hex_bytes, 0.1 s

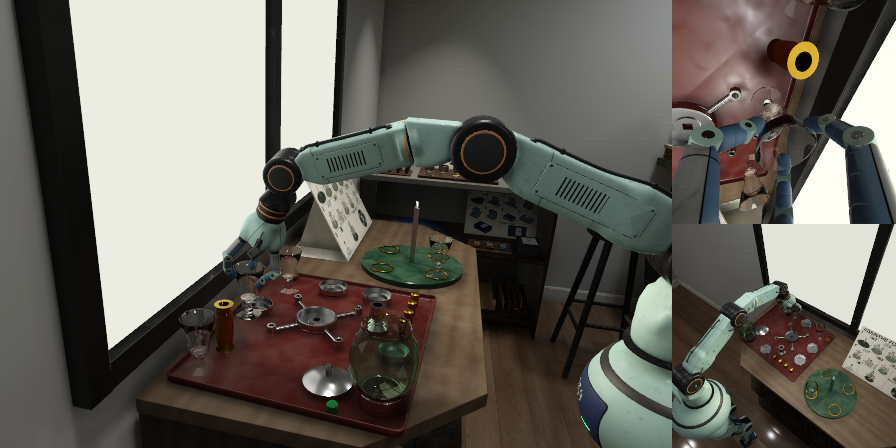R -164 420 940, -32 92 21, -77 -39 51, 50, tips 0 -33 146, 29 17 146, -29 16 146. Base. Camera 562, 1 31 95, 100 -4 0

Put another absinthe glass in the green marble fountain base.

7317C271B81D7EE838BF7800800800800800800800800800800800800
